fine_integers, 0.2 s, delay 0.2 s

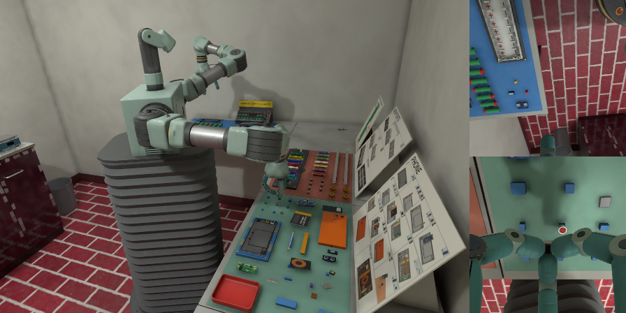R 450 -129 842, 0 0 -100, -80 -60 0, 8, tips 0 -12 133, 11 6 133, -10 6 133. L 165 590 1122, 0 0 -100, 0 -100 0, 142, tips 0 82 147, 71 -41 147, -71 -41 147. Base. Camera 281 -1075 1450, 1 91 -42, 100 -4 -6
45047,-12950,84233,28088,-14050,30,761,0,-1195,13266,1083,614,13263,-954,551,13300,16471,58975,112153,31384,1,-38,14210,0,8201,14657,7110,-4106,14652,-7109,-4104,14653,0,0,0

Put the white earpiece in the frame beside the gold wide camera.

39555,-22564,84396,28160,-13937,28,368,0,-1054,13160,877,530,13122,-750,362,13170,16435,58848,112232,31389,0,-34,14210,0,8202,14656,7110,-4106,14652,-7111,-4105,14652,3,19,4
